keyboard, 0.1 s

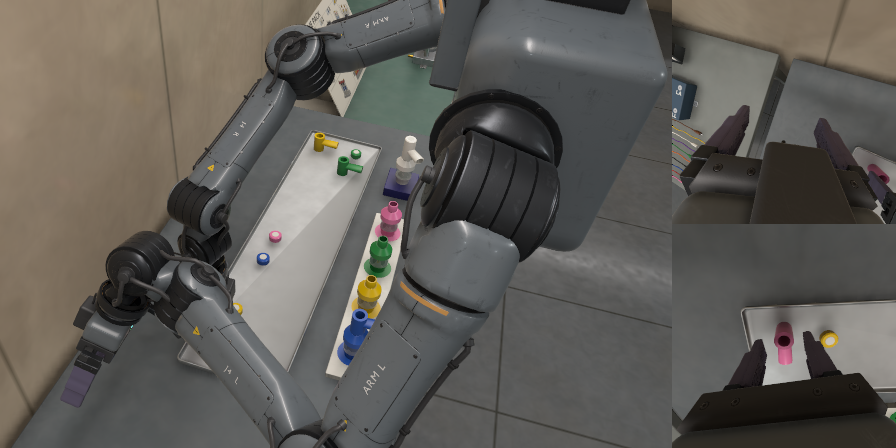R -153 941 710, 0 100 0, 16 0 99, 53. L -287 788 492, -41 88 -25, 8 31 95, 94. Base. Camera 1010, 6 68 73, 100 -9 0

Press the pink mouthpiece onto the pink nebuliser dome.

R> f12 x40
